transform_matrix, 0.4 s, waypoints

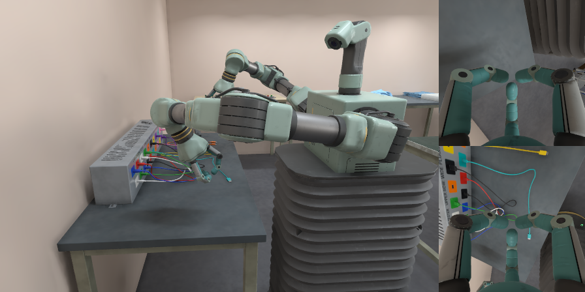R 423 -412 267, 36 -13 -93, -87 31 -38, 13, tips 0 -14 132, 12 7 132, -13 8 133. L 456 56 147, -47 -13 -87, -84 -23 49, 12, tips 0 14 132, 12 -7 132, -12 -7 133. Base. Camera 459 829 487, -4 -95 -30, -100 4 -2
right matrix: -0.339 -0.871 0.355 0.423 -0.941 0.313 -0.130 -0.412 0.002 -0.378 -0.926 0.267; gripper: 0.013; thumb: 0.000 -0.014 0.132; index: 0.012 0.007 0.132; middle: -0.013 0.008 0.133
left matrix: 0.269 -0.839 -0.473 0.456 -0.963 -0.235 -0.131 0.056 -0.001 0.491 -0.871 0.147; gripper: 0.012; thumb: 0.000 0.014 0.132; index: 0.012 -0.007 0.132; middle: -0.012 -0.007 0.133
base: 0.000 0.000 0.000

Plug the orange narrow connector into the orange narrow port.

right matrix: -0.338 -0.871 0.355 0.423 -0.941 0.312 -0.130 -0.412 0.002 -0.378 -0.926 0.267; thumb: 0.000 -0.015 0.132; middle: -0.012 0.008 0.133
left matrix: 0.124 -0.863 -0.489 0.457 -0.992 -0.108 -0.060 0.035 -0.001 0.493 -0.870 0.141; gripper: 0.013; thumb: 0.000 0.014 0.133; index: 0.012 -0.007 0.133
base: 0.000 0.000 0.001
